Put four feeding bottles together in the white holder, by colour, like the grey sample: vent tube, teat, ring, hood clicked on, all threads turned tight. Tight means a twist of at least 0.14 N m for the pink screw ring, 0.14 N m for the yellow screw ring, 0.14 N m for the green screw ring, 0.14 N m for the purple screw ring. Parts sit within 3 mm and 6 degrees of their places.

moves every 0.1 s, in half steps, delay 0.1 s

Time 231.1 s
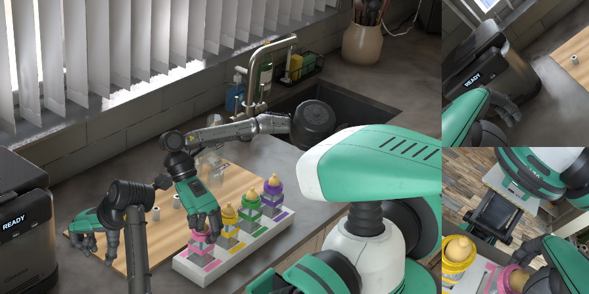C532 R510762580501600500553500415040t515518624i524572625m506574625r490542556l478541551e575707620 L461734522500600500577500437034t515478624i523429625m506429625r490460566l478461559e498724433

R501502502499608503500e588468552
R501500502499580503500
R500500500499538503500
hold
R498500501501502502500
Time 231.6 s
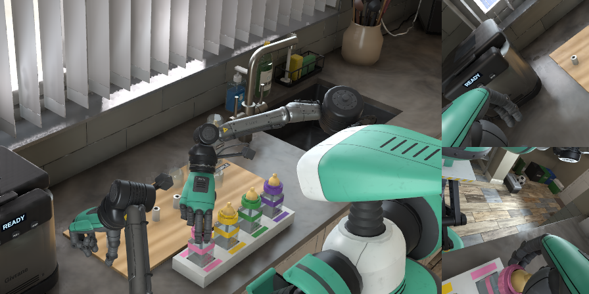C532 R511762579501600499492499400040t511518624i524572625m506575625r490542556l478542551e587703627 L461734522500600500577500437034t515478624i523429625m506429625r490460566l478461559e498724433

Rt507526493m499484495r500501500
Rt507525494i498489498m499485496
R498500501500504500500t503512498i499495499m500493498
R498500501500510500500t499500500i500501500m501500500r500499500
R499500503501512502500t499499500m500501500r500499500
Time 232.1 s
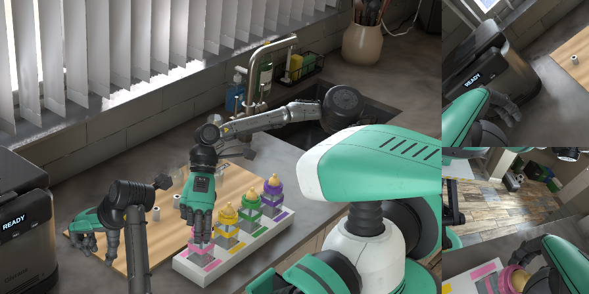C532 R510762579500600499491499400041t512518624i524572625m506575626r490543556l478542551e588703627 L461734522500600500577500437034t515478624i523429625m506429625r490460566l478461559e498724433

R499500503501510502500
R500488500500494500500t501500500i500501500m499500500
R499468498500470500500t501499500i500502500m500501500
R498444501500440500500t502493500i499509500m500508500r500499502l500499501
R499430506502414499500t503491500i499511500m500510499r500499504l500499503
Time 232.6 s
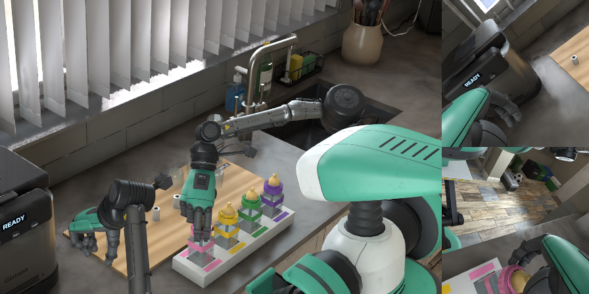C532 R510758580500600499499499400046t511515624i525575625m507578626r490542556l478541551e585702625 L461734523500600500577500437034t515478624i523429625m506429625r490460566l478461559e498724433

R498442508502398499500t503494500i499508500m500506500l501497504
R498470508502390499500t502498500r500499506l501499506
R498492508501396497500t501501500m500499500r500499505l500500504
R500500507501408497500r500499504l500500503e450492434
R500500504502416499500l500500502e468446417
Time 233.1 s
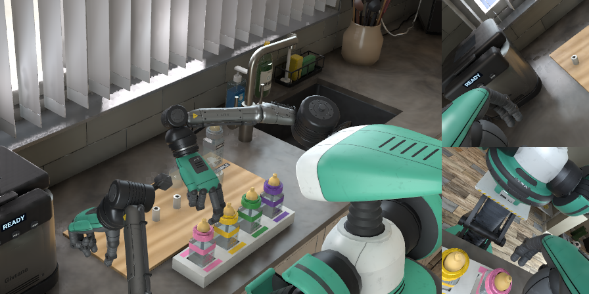C532 R510748582500600499571500430061t514508624i524584625m507585626r490540563l479539557e569705613 L460734522500600500577500437034t515478624i523429625m506429625r490460566l478461559e498724433

R501500506503416501500r500500502e480412390
R499500510503412501500l501500502e488420385
R498498513502406499500e496452420
R498502515501398497500e503482475
R499506517499392498500e512498523
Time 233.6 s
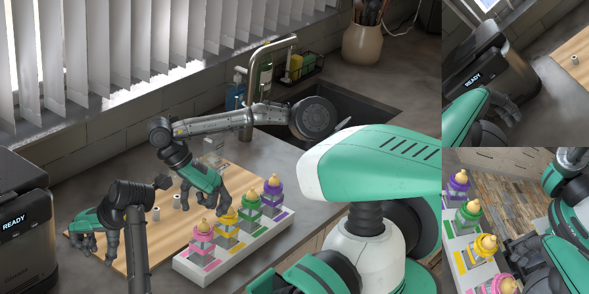C532 R509748584500600500600500500060t515509624i524584625m507585625r490540566l479539560e565689590 L461734522500600500577500437034t515478624i523429625m506429625r490460566l478461559e498724433

R496506517500388500500e519508554
R494504520501392502500e525510564
R491506531501406502500e531496551
R489514554501426502500e535488542
R482522581500450500500
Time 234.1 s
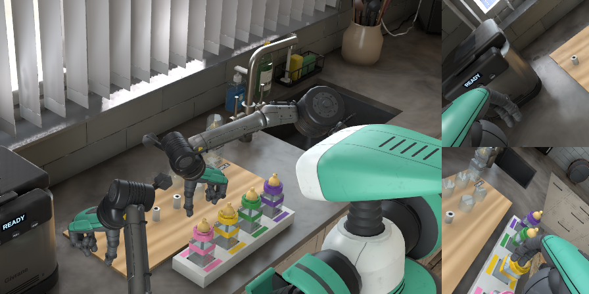C532 R508750590500600499559500581060t515509624i524584625m507585625r490540566l479539560e570690600 L461734523500600500577500437034t515478624i523429625m506429625r490460566l478461559e498724433

R477528604500468500500
R475534612500476500500
R476532613501478502500
R478530612501478502500
R477532611501478502500
